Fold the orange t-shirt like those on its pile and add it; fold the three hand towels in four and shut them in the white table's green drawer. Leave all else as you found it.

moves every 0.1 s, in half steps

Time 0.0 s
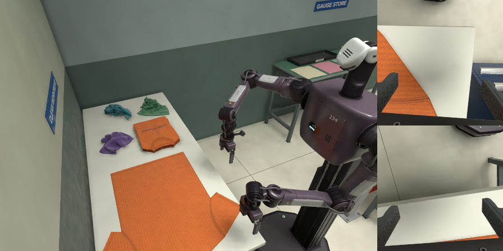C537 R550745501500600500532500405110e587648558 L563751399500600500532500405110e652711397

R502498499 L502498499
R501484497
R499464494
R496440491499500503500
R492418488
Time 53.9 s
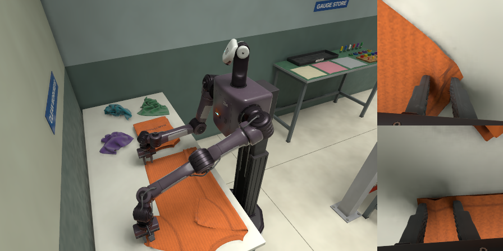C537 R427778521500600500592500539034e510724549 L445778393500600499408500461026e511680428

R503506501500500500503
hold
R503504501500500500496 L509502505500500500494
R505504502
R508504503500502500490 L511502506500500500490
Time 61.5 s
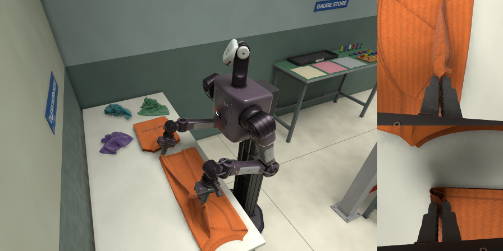C537 R451768531468594486587534536005e556724558 L514746422484599493409483463003e599724461

R517508508496500511500 L552540522504500494500
R516510506496500511500 L550544521503500492500
R514512507496500511500 L547546520504500489500
R514512507497500508500 L544550519504500489500
R514512507497500508500 L541552516504500489500
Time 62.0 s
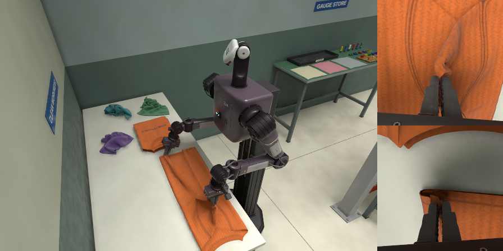C537 R455771533460590483583543535005e565720562 L527758427492600497408492462003e611717468

R514512507497500508500 L538554515504500489500
R513512505497500508500 L538552515505498491500
R511508504496500506500 L530544512503498492500
R508506503497500504500 L519530509502500495500
R503504501499500503500 L511516504
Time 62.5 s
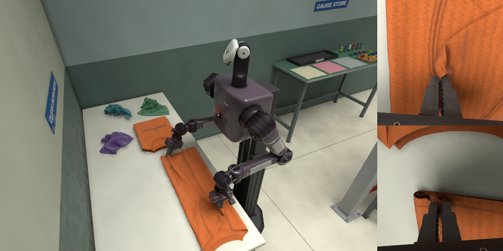C537 R458774534455587481580549533005e570717564 L535770431500600500408500462003e616714471

R501502502
hold
hold
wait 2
L500500500
hold
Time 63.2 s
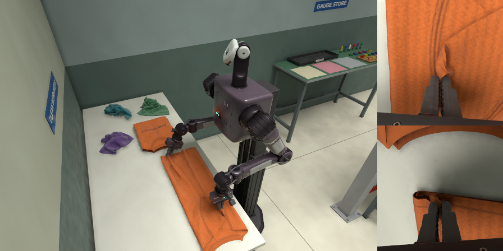C537 R458774534454587481580550533005e570717564 L535772431500600500408500462003e616714471

L500500500
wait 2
R505494502500500500512 L505498502500500500513
R510492502500500500525 L508496503500500500526
R512492503501500497500 L511496504
R513492505504500494532 L513496505500500500534
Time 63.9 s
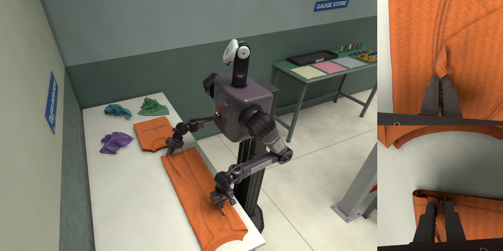C537 R459773534455587481581549534019e572717564 L536771431500600500408500462010e616713472

R514494507503500492500 L513496505
R511496506504500494511 L513496505500500500520
R511496504504500494500 L513496505
R512496503502500495500 L513496505
R508498503
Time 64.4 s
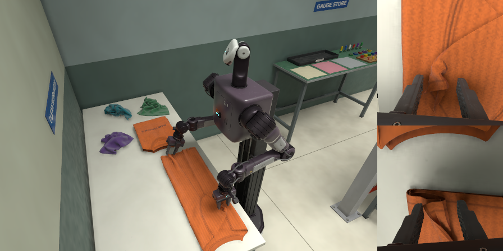C537 R463772536460590484583543535044e572717564 L540770433500600500408500462044e619710474

L503498501
hold
hold
L503500501
hold
R503498501 L503500501
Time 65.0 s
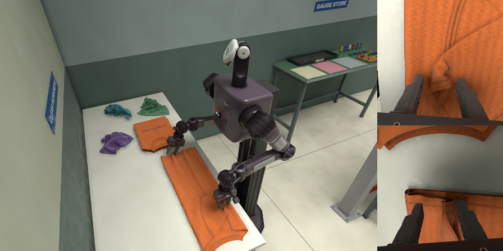C537 R463772536461591484584542535044e572716564 L540770433500600500408500462044e620710474

R509500505501500497500 L511500504
R517502508503500492500 L520500510
R527502511506500489500 L531500514
R530502512506500489500 L536500516
R519502509503500492500 L523498511
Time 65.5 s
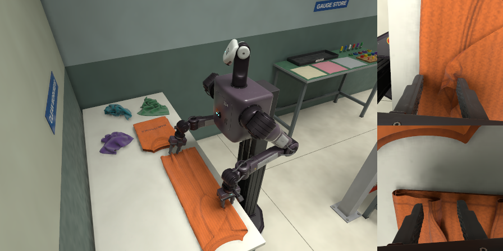C537 R467773538467593487586536536044e573716564 L545771435500600500408500462044e624704478

R508500503e498500510
R504500500501500497500e492502521 L503500501
R519502509504500489500e499502503 L518500505
R534502515506500484500 L532500512498500501500
R525500510504500489500e500502487 L524500509
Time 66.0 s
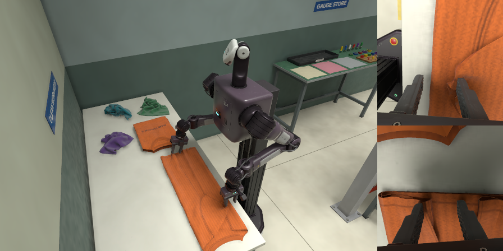C537 R473773540475596490589527537044e573716564 L550770437500600500408500462044e627700481

R510500502502500495500e489506510
Re484508518
Re484506518 L498500501
Re483508521
Re481508525
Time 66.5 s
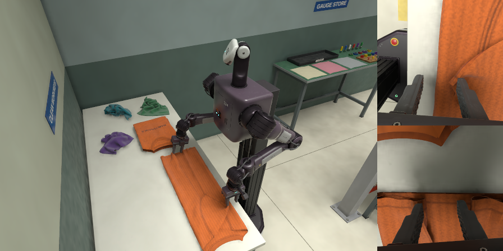C537 R474773541477597491590525537044e569717569 L551771438500600499408500462044e628698481

Re480508523
Re478506528
Re476504533
Re473502537
Re469500543
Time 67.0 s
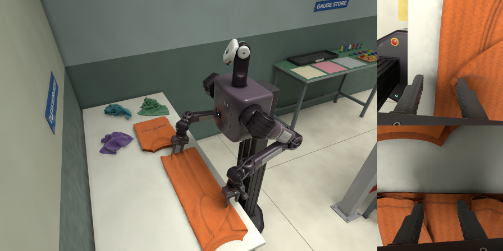C537 R474773541477597491590525537044e563718579 L551771438500600499408500462044e628698481

Re465498547
Re463494553
Re458490557
Re456484558
Re454480557
